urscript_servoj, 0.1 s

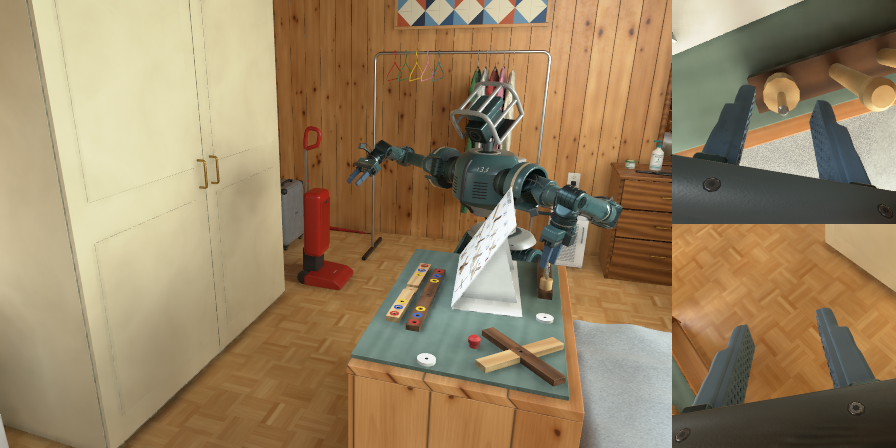R joints 101 104 -81 136 -105 58 33, 415 -378 1027, 81 7 -59, 8 -100 0, 47. L joints 43 84 -21 82 -85 111 -86, 371 544 959, 2 -21 -98, -99 -11 0, 42. Torso joints 296. Base. Camera 1668 1377 1544, -52 -79 -31, -83 55 -1
servoj([1.7608, 1.8100, -1.4068, 2.3693, -1.8257, 1.0171, 0.5772]) # right
rq_move(146) # right
servoj([0.7521, 1.4742, -0.3706, 1.4347, -1.4775, 1.9288, -1.4923]) # left
rq_move(159) # left
set_torso([0.296])
set_base([0.000, 0.000, 0.0000])

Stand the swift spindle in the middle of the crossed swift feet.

servoj([0.7207, 1.4918, -0.3778, 1.4424, -1.4583, 1.8912, -1.4982]) # left
set_base([0.000, 0.000, -0.0003])
